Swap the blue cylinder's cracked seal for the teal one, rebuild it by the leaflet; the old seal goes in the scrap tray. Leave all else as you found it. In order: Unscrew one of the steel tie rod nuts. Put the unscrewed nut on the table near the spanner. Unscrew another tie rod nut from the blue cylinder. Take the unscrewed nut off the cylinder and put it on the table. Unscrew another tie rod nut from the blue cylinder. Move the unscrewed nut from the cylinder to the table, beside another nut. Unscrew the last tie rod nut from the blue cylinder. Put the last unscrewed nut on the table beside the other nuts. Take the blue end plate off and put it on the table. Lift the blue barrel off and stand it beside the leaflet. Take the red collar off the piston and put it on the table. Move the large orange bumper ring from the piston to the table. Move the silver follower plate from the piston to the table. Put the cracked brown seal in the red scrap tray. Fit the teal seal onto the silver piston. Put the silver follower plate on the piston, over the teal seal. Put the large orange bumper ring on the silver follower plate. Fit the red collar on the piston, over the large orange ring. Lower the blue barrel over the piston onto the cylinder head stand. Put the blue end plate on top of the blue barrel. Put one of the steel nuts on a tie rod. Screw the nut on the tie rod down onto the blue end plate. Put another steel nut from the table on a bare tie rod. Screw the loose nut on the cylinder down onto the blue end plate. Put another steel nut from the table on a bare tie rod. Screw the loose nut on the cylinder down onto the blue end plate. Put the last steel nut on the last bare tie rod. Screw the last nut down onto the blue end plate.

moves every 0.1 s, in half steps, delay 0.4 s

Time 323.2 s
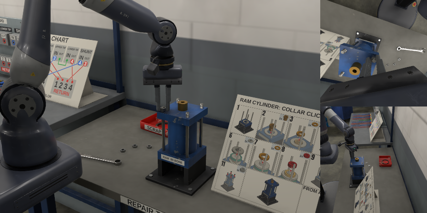C521 R503609523500600500401500511017e435502504

R498500498500606502500
R498500498500606502500
R498500498500606500500
R498500498500608500500
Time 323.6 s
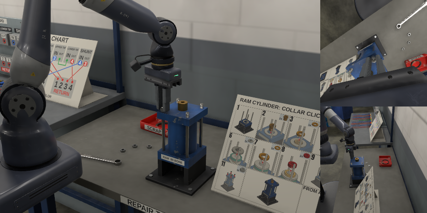C521 R503609523501600500440500580017e435502504

R498500498500606500500
R498500498500606500500
R498500498500606500500
R498500500500606500500
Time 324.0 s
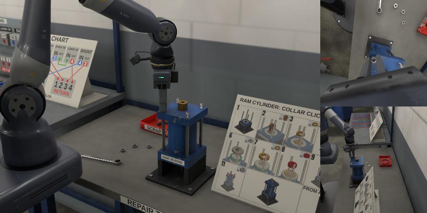C521 R503609523500600500516500599017e435502504

R498500500502608500500
R498500500502606500500
R498500498500606500500
R500500498500606500500
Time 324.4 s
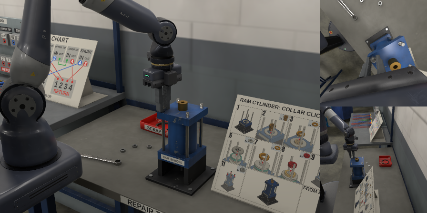C521 R503609523500600500582500558017e435502504

R500500498500608500500
R500500500500606500500
R500500500500584500510
R500500500500542500508
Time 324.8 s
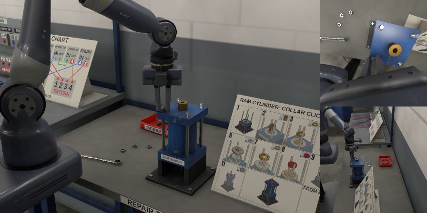C521 R503609523500600500598500481017e435502504

hold
hold
R498498498500474500500
R498498498500432500500
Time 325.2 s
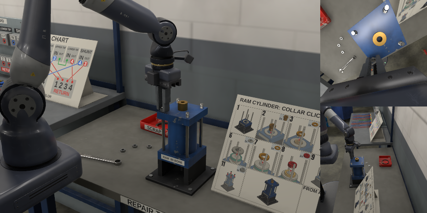C521 R503609523500600500560500420019e435502504

R500500500500402500500
R500500500500396500500
R500500500500392500500
R500498500500392500500
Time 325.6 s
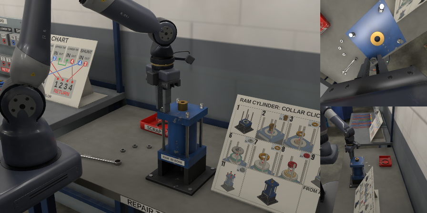C521 R502609523500600500562500421025e435502504

R500498500500394500500
R500500498500394500500
R498500498500394500500
R498500500500392500500
